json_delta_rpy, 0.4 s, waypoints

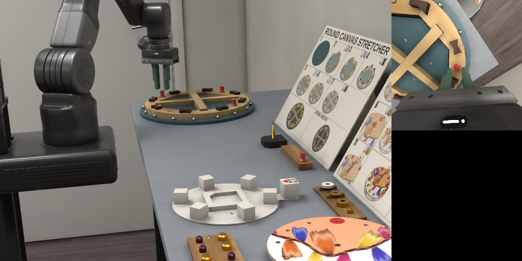R 337 374 65, 0 0 -100, -82 58 0, 23. Base. Camera 161 -1666 488, 13 95 -27, 99 -15 -5

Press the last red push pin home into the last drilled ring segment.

{"arm": {"position": {"x": 17.1, "y": -53.0, "z": 19.0}, "rotation": {"roll": 0.5, "pitch": -0.2, "yaw": -0.5}, "grip": 0.24}, "base": {"forward": -0.1, "left": 0.0, "turn_left": 0.0}}
